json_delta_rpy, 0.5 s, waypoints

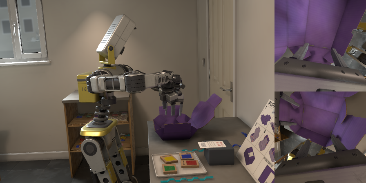R 394 -43 169, -5 34 -94, 66 -69 -29, 70. L 397 133 103, -8 -11 -99, -97 -23 10, 77. Base. Camera 614 -1615 565, -24 96 -18, 97 23 -6

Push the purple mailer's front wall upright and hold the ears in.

{"right": {"position": {"x": -48.5, "y": 40.8, "z": -35.4}, "rotation": {"roll": -7.2, "pitch": -6.7, "yaw": 33.9}}, "left": {"position": {"x": 40.4, "y": 61.9, "z": 11.6}, "rotation": {"roll": 3.7, "pitch": 4.9, "yaw": -0.3}}, "base": {"forward": 0.0, "left": -0.1, "turn_left": 0.0}}
